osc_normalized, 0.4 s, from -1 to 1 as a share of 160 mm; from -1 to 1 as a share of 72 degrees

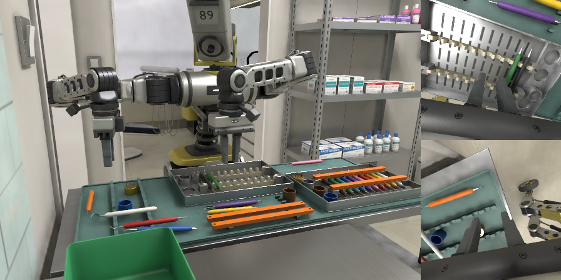R 313 -414 88, 0 0 -100, -98 21 0, 36. L 418 -110 88, 0 0 -100, 1 -100 0, 20. Base. Camera 1181 -472 370, -90 36 -27, 37 93 0

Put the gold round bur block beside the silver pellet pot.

[0.008, 0.003, -0.003, 0.000, 0.000, 0.000, 0.35, 0.002, 0.005, 0.000, 0.000, 0.000, 0.000, 0.63, 0.000, 0.000, 0.116]
